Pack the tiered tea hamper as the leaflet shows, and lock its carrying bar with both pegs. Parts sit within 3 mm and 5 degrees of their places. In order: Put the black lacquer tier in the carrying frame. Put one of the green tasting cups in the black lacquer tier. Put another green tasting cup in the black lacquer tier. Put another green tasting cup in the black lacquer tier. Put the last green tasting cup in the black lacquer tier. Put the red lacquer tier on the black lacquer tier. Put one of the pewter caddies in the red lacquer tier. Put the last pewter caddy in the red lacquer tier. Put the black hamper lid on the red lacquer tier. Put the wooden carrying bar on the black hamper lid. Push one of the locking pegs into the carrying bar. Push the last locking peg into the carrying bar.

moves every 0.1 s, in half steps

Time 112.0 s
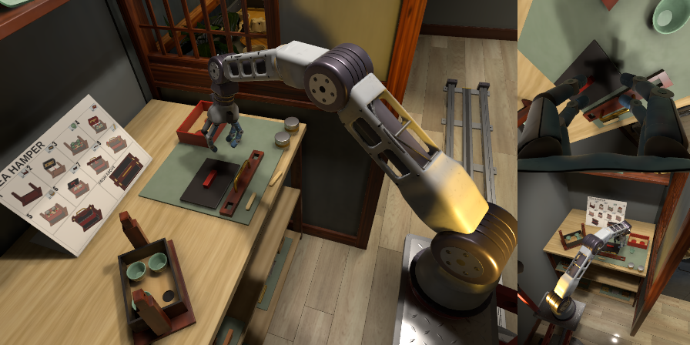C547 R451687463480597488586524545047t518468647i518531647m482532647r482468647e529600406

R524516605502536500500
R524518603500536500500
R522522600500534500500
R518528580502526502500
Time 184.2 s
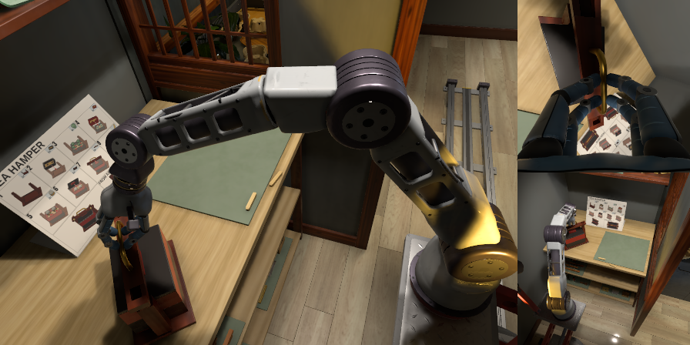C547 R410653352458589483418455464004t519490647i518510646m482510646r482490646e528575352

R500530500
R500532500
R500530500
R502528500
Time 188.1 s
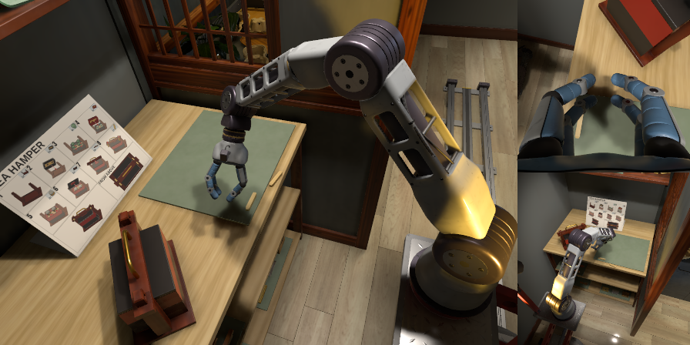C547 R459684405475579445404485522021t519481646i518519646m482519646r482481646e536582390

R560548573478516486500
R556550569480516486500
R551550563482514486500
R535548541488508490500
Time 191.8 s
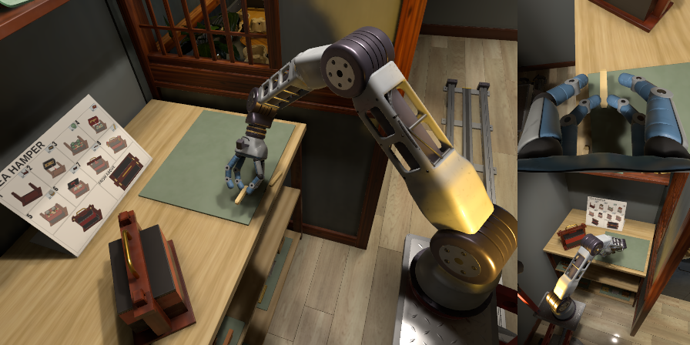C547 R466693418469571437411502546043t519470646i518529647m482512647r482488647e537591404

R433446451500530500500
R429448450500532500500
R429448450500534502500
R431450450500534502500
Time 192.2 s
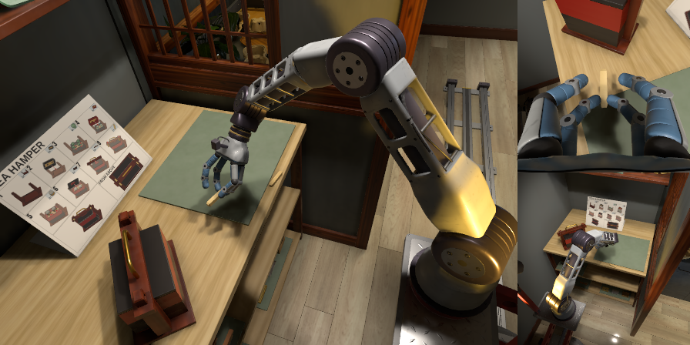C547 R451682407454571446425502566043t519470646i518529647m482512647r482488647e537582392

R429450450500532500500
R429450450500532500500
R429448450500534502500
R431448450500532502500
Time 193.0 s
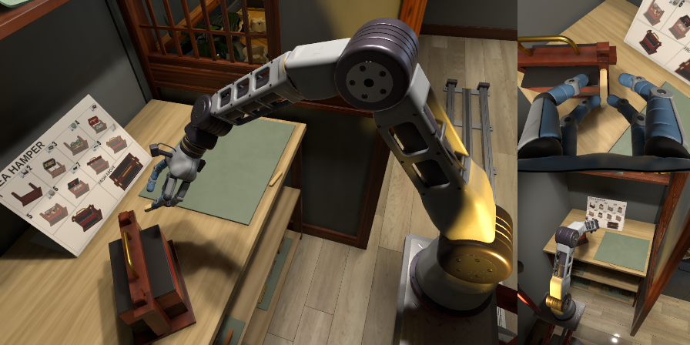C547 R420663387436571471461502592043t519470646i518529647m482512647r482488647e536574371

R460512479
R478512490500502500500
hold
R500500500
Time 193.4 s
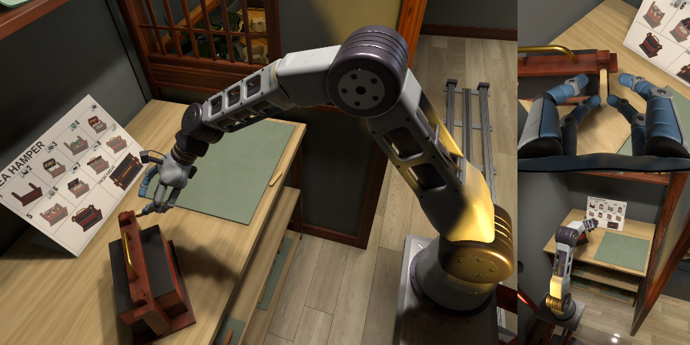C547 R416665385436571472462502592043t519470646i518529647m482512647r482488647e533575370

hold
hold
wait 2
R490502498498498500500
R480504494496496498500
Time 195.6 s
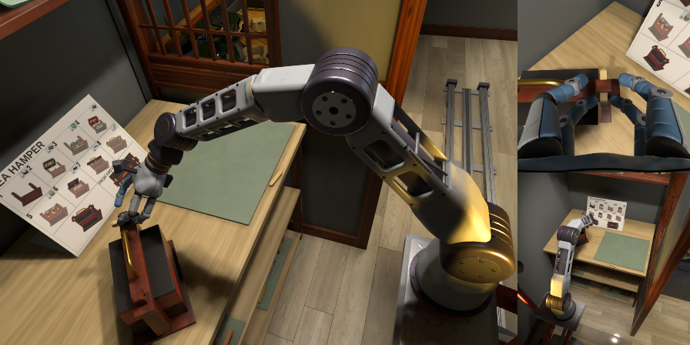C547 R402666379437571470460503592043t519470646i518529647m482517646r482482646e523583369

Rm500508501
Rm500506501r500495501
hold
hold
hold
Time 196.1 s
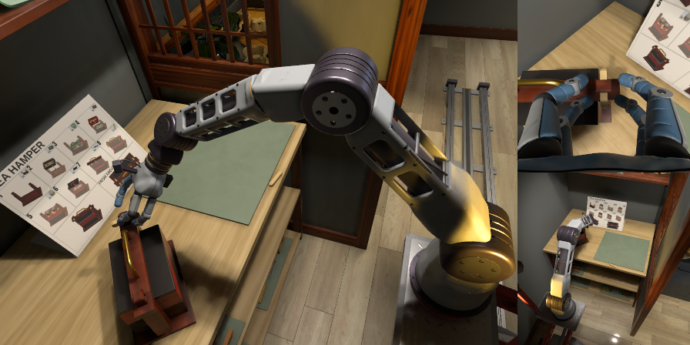C547 R402666379437571470460503592043t519470646i518529647m482525646r482475647e523583369

R508472504t500503500i500496500m500497500r500504500
R520450512t500506500i500493500m500495500r500505500
R545460529502494500500t500509500i500490500r500505500
R565492545502488496500t500504500i500495500m500496500
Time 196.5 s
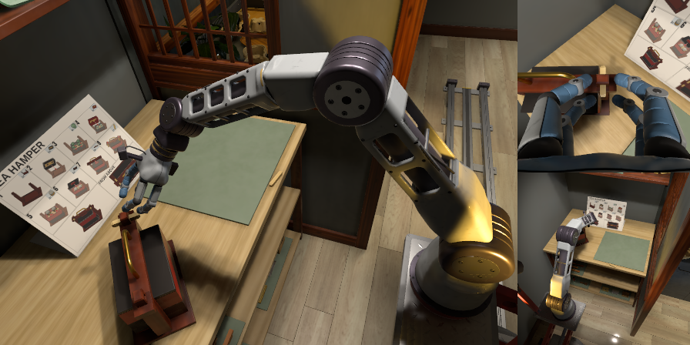C547 R409659384438572469458503591028t519478646i518522647m482520646r482480647e528579369

R577516556502486496500t500504500i500495500r500502500
R579532560502486496500i500496499m500496499r500504499
R581538562504486496500t500508498i500488496m500489496r500512496
R581538560504484496500t500501500i500499500m500500501r500499500
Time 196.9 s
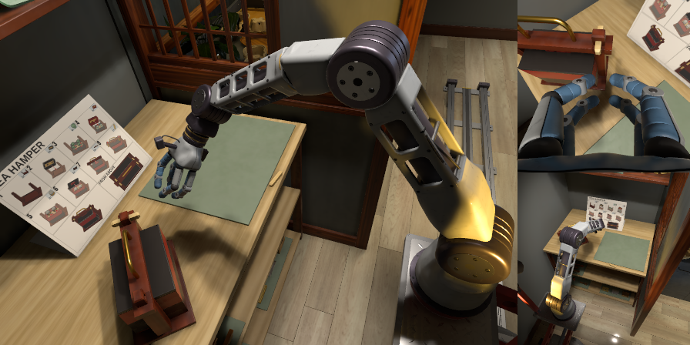C547 R428667398444574463447502585014t519483645i518513645m482513645r482488645e536576378

R581538560504484496500t500503499i500496499m500496499r500503499
R581540560504484496500t500498501i500505502m500506502r500494502
R581538560502484496500m500504501
R579540560502484496500
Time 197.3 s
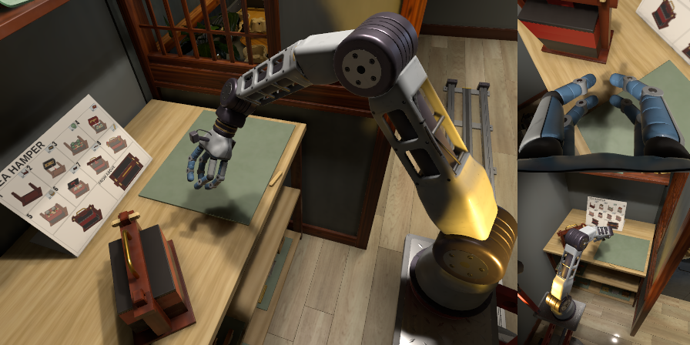C547 R444674410449576459439502579019t519482646i518517646m482517646r482483646e539577384

R581540560504484496500
R581538560504484496500
R581538560504484496500
R581540560504486496500
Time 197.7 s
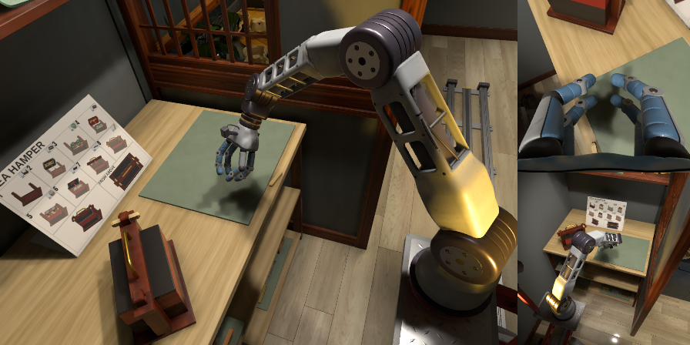C547 R462683423456578455430501571020t519482646i518518646m482518647r482482647e543579393

R581540560504486496500
R579540560504484494500
R579538558504484494500
R579538558504484496500
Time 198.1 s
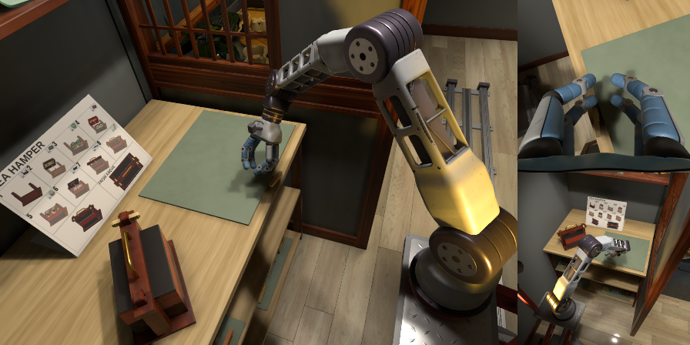C547 R480691436464580453422501563020t519482646i518518646m482518647r482482647e547583403

R577540558504486496500
R571542552504486496500
R549544535502490498500
R524542517
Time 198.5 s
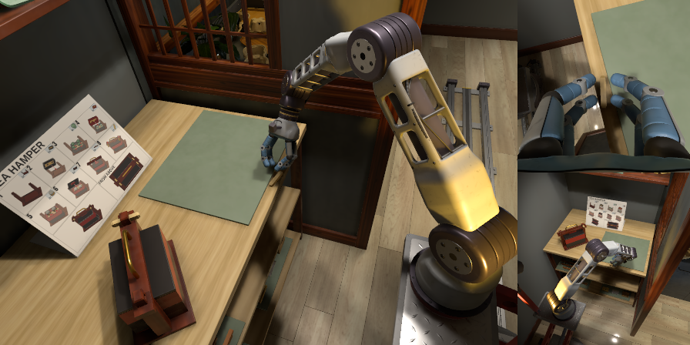C547 R493701445469581451417501556020t519482646i518518646m482518647r482482647e550589412

R508526508502498498500
hold
hold
hold
hold
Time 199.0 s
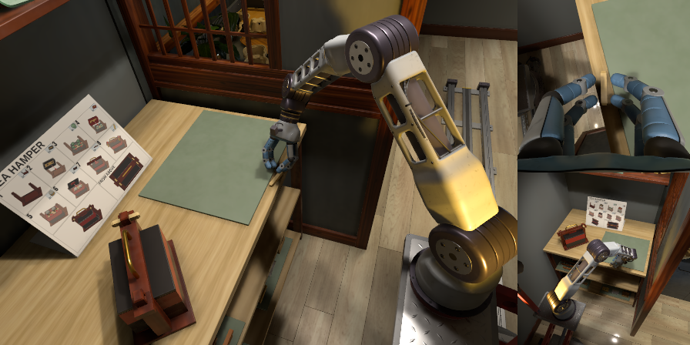C547 R493703446470582452417502555020t519482646i518518646m482518647r482482647e550590413

hold
hold
R500516498m500499500r500501500
R500532498t500504499i500494498m500493498r500507498
R500534500t500501500i500499500m500499500r500501500
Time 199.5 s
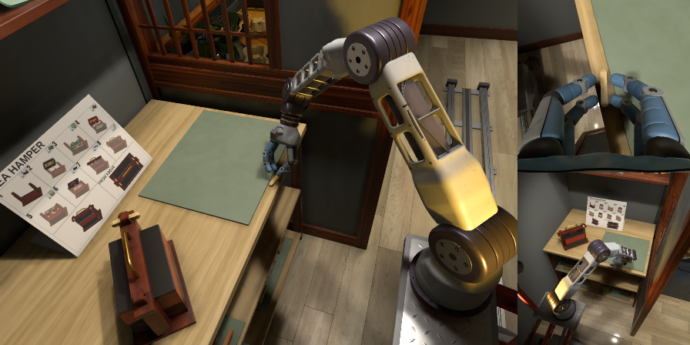C547 R493707445470582452417502555016t519483646i518516646m482515646r482485646e549592414

R500526500t500502500i500497499m500496499r500503499
R500514500t500507498i500490497m500490497r500510497
Rt499500500i500499500m500499500r500501500
Ri500503501m500504501r500497501
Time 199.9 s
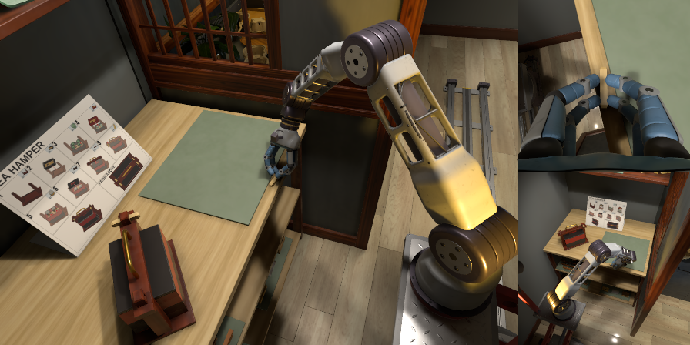C547 R493709445470582452417502555009t518486645i518511645m482513646r482487646e548594416

Ri500506502r500495501
Rt500489501i500509501m500497501r500503501
Rt500487501i500510501
Ri500510500m500496500r500504500
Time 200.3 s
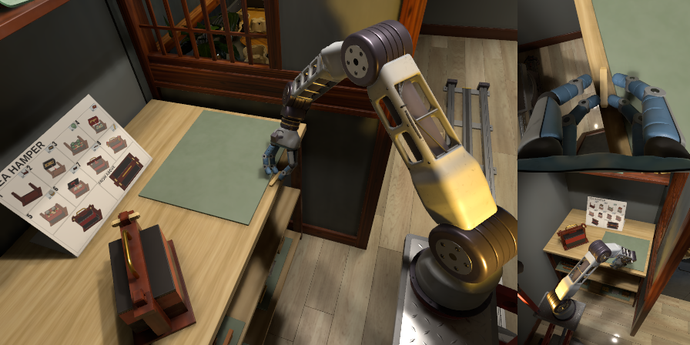C547 R494709445470582452417502555032t518474647i518522646m482513647r482487647e548594416

Ri500509500r500502500
Rm500497499r500504499
Rm500495498r500505498
Rm500494498r500506498
Rm500493497r500507497
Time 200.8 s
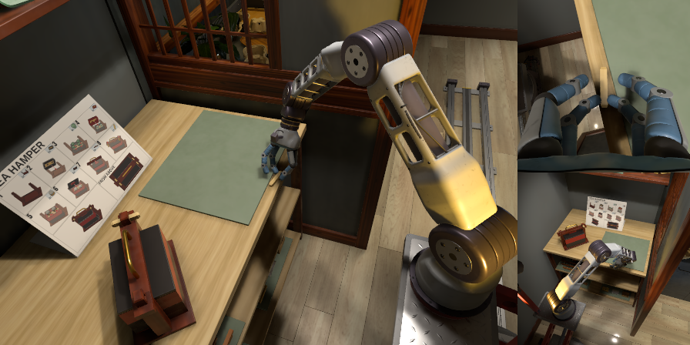C547 R494709445470582452417502555042t518471647i518529646m482513647r482488647e548594416

Rm500492497r500508497
Rm500491497
hold
hold
R500474498
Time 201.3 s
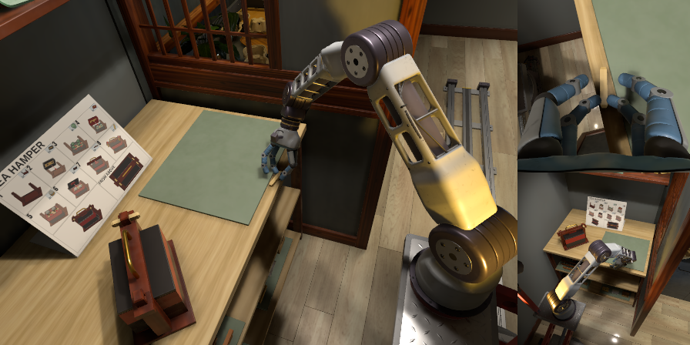C547 R493709445470582452417502555042t518471647i518529646m482512647r482488647e548594416

R496446492498502502500
R483436462500506502500
R469446433500510500500
R462454415500512500500
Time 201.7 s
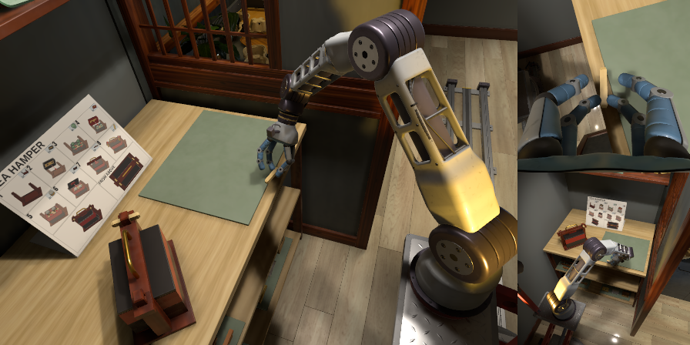C547 R490697438467582453419501559042t518471647i518529646m482512647r482488647e550584407

R458464409498514500500
R458466405498516500500
R458468405500514500500
R458466407500514500500
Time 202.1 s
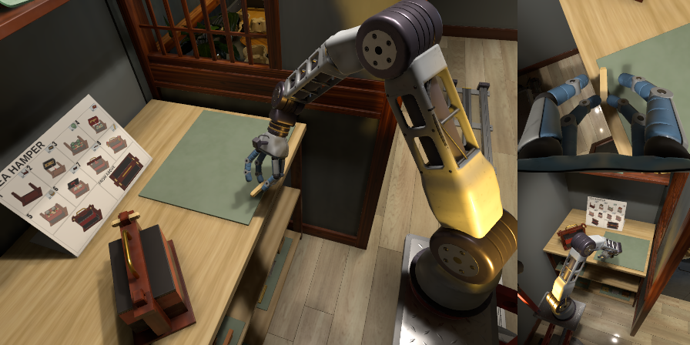C547 R481690417462582457426501567042t518471647i518529646m482512647r482488647e550574392

R456468407500514500500
R456468407500514500500
R458468407500514500500
R458466407498514500500
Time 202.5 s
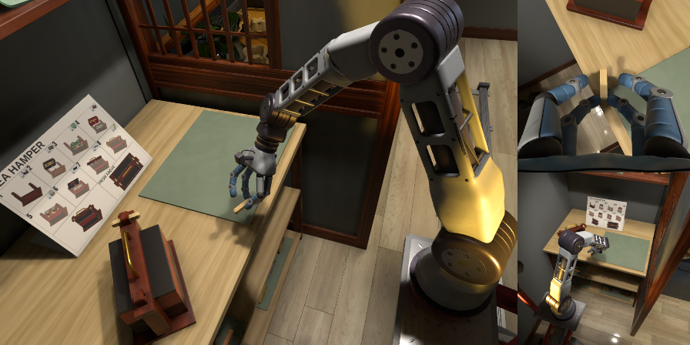C547 R471683397458582462434501575042t518471647i518529646m482512647r482488647e552567377

R458466405498514500500
R458468405500516500500
R458468407500514502500
R456468407500514502500
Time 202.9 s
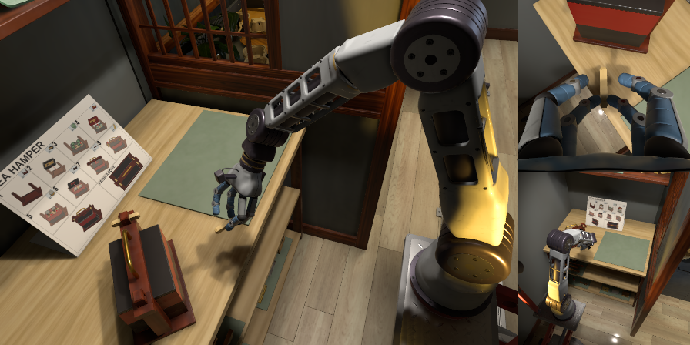C547 R462676377454582467443501582042t518471647i518529646m482512647r482488647e555563364

R456466407500514500500
R458466405498514500500
R458468407498514502500
R456468407500514502500
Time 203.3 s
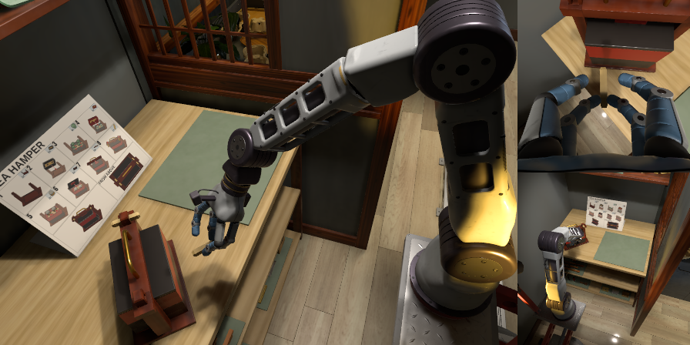C547 R452669356451582472452501588042t518471647i518529646m482512647r482488647e557561354

R456468407500514500500
R454474411498514500500
R452482421498512502500
R455500445
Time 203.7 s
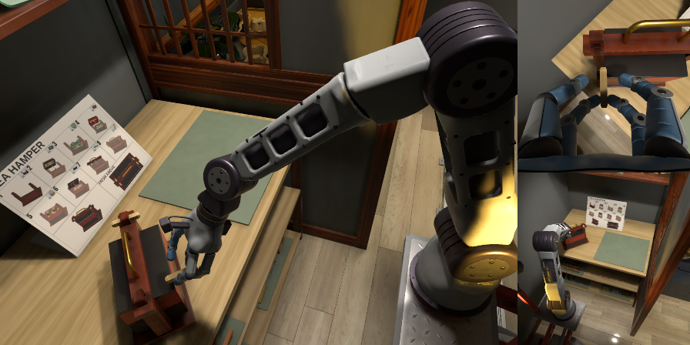C547 R442664337448582477461501592042t518471647i518529646m482512647r482488647e555561347

R461514469500502500500
R478514488
hold
hold
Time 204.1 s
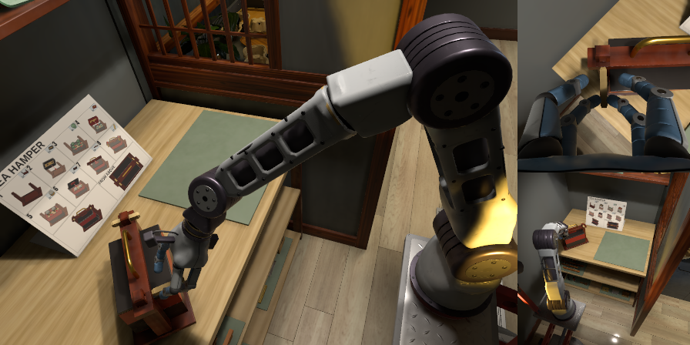C547 R437665333448582478462501592042t518471647i518529646m482512647r482488647e550563346

R500500500
hold
hold
hold
R490502496498500500500
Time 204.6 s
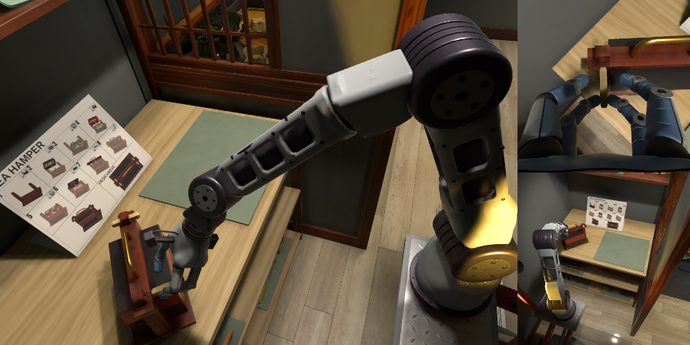C547 R437665333448582477462501592042t518471647i518529646m482512647r482488647e550563346

R480504492496498500500
R478504492
R480500492
R478500490
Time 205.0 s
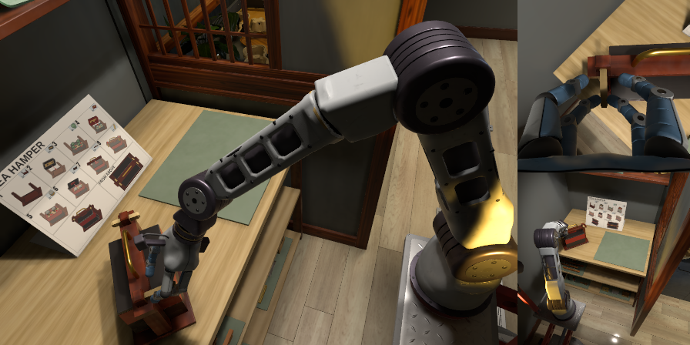C547 R432666331448582476461503592042t518471647i518529646m482512647r482488647e546565346

R474500491
R472500489
R470502487
R470500487
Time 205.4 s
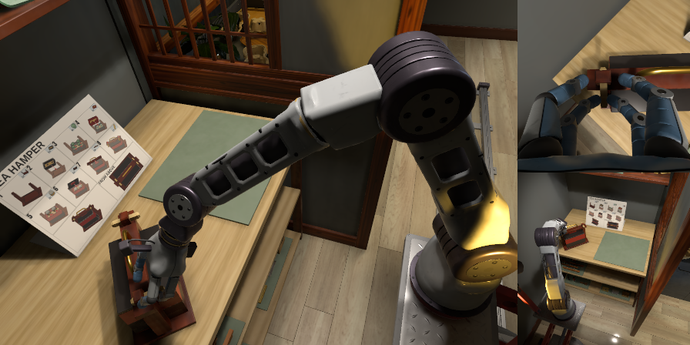C547 R426666329448582476461503592042t518471647i518529646m482512647r482488647e541567345

R472500489
R482500492
hold
hold
hold
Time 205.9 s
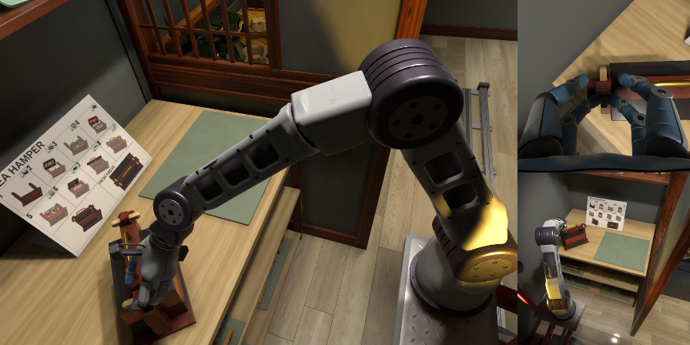C547 R423666327448582476461503592042t518471647i518529646m482512647r482488647e538569344

Rm500507499r500493499
hold
hold
Rm500509500r500491500
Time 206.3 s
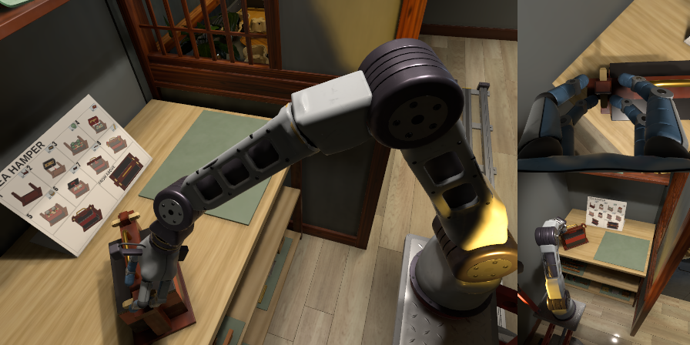C547 R423666327448582476461503592042t518471647i518529646m482517646r482482646e538569344

Rm500508501r500493501
Rm500505501
hold
hold
hold
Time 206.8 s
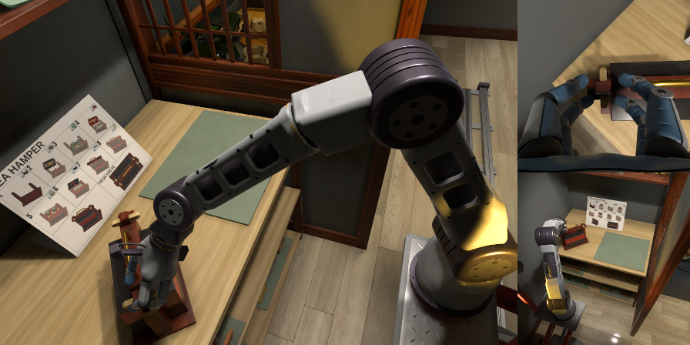C547 R423666327448582476461503592042t518471647i518529646m482524647r482476647e538569344

R508472504t500498500i500502500m500506500r500494500
R520444508t500495500i500505500m500510500r500490500
R540430517t500492500i500508500m500512500r500488500
R559434525500500498500t500493500i500507500m500509500r500491500
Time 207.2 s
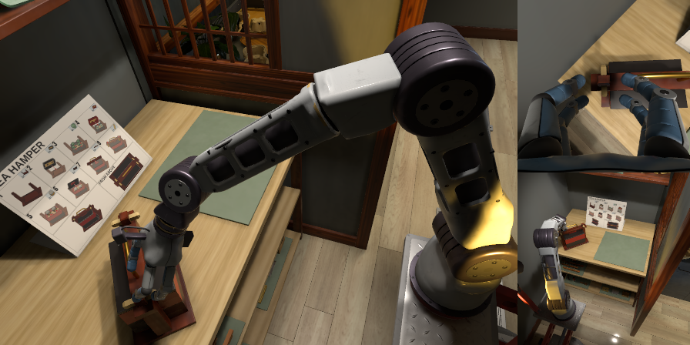C547 R429655330448582476461503592053t518465647i518534646m482534647r482466647e546565345

R575438532i500505500
R579448534
R569460529
R548472519
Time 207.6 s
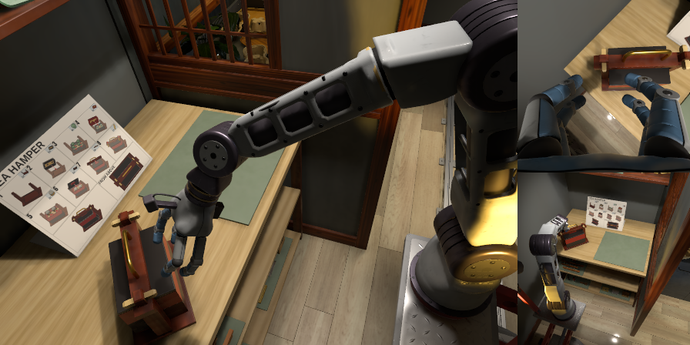C547 R444644337448582476461503592059t518462647i518538646m482537647r482462647e564558347

R524486509
hold
hold
R500500500
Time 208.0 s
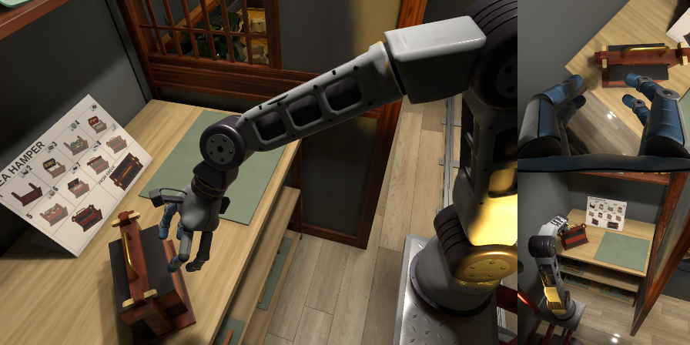C547 R446643337448582476461503592059t518462647i518538646m482537647r482462647e567557347

hold
hold
hold
hold
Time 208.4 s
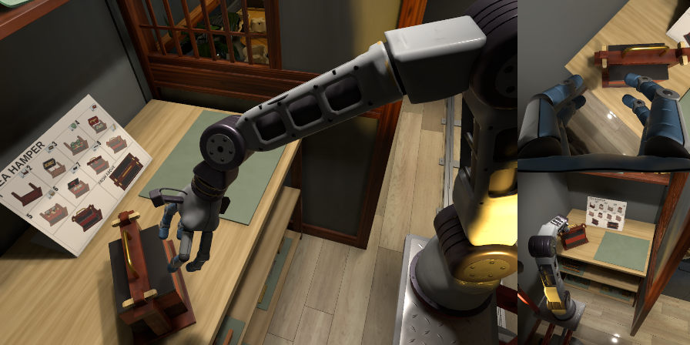C547 R446643337449582476461503592059t518462647i518538646m482537647r482462647e567557347

hold
hold
hold
hold
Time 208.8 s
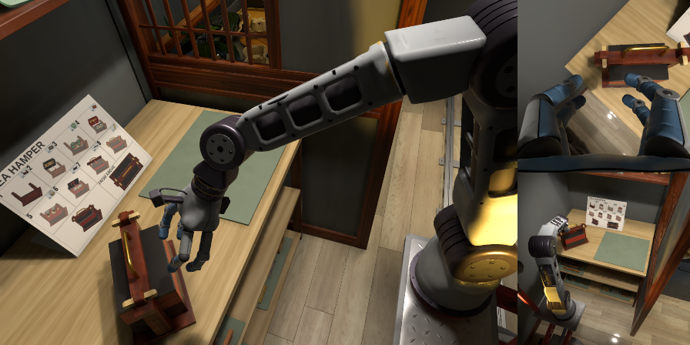C547 R446643337449582476461503592059t518462647i518538646m482537647r482462647e567557347

done
